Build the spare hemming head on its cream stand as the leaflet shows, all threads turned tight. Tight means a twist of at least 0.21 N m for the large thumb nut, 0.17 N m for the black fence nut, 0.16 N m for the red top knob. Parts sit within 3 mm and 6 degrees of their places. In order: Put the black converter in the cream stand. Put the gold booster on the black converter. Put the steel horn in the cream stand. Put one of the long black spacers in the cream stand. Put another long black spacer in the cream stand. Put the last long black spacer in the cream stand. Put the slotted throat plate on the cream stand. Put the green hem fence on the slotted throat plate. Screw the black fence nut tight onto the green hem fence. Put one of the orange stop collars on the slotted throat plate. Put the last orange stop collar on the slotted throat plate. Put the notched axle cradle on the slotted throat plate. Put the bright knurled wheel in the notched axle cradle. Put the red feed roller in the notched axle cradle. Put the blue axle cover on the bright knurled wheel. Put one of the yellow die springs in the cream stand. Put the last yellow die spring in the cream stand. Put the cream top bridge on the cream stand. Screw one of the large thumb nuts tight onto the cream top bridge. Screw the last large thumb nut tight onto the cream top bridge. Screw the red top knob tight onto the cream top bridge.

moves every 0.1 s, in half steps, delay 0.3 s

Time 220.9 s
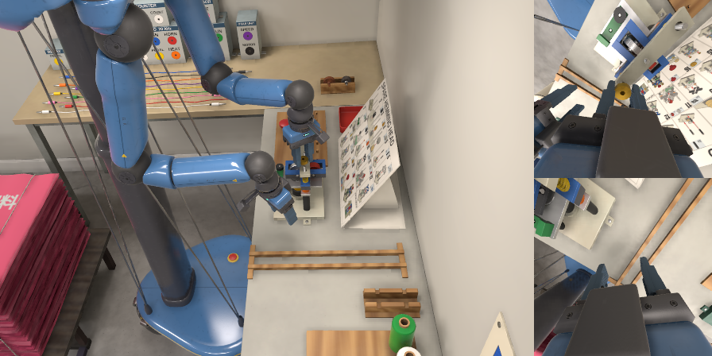C544 R488759480520597516563500422060e396698476 L503741514500600500589500545029e444697566

L500508500
L500510500
L498508500
L500504500
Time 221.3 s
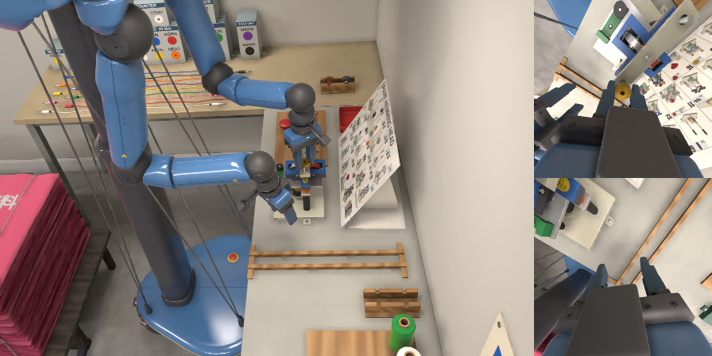C544 R488759480520597516563500422060e396698476 L504743513500600500589500545029e445697565

hold
hold
L500504500
L500508500
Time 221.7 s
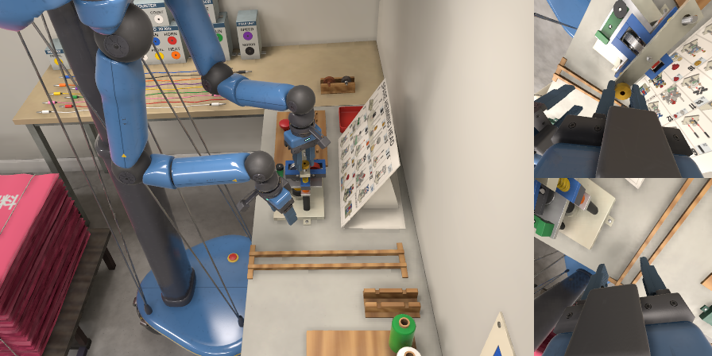C544 R488759480520597516563500422060e396698476 L504744513500600500589500545029e444697565

L500510500
L500510500
hold
L500502500500508500500
